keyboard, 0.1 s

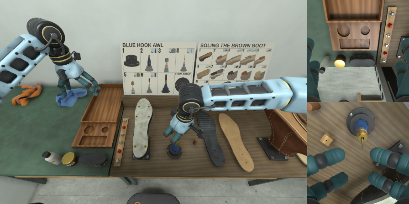R 105 465 234, -1 100 1, -75 0 -66, 26, tips 19 -22 109, 19 21 109, -19 21 109, -19 -21 109. L -303 339 370, 0 100 0, 100 0 -2, 112, tips 19 66 131, 19 -66 131, -19 -66 131, -19 66 131. Base. Camera 625, 0 74 67, 100 0 0

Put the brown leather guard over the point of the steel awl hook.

R> d10 f1 w4 e4
